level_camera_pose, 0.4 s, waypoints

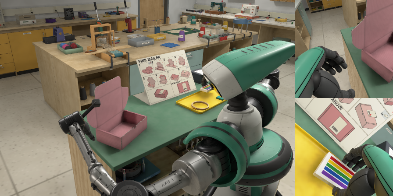R 414 667 1588, 4 100 3, -72 1 70, 51, tips 15 16 124, 21 82 126, 4 82 125, -12 81 121, -28 79 109. L -232 567 860, 32 86 39, 65 9 -75, 46, tips 14 -17 125, 21 -77 125, 3 -78 126, -13 -78 121, -28 -80 109. Base. Camera 734, 0 43 90, 100 0 0
R604667647504600503428501570051t500500500i500500500m500500500r500500500l500500500 L442642465532586539565509425046t500500500i500500500m500500500r500500500l500500500 B500500500

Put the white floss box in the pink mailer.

R577655621502600503407501536036t500515497i500492500m500495500r500498499
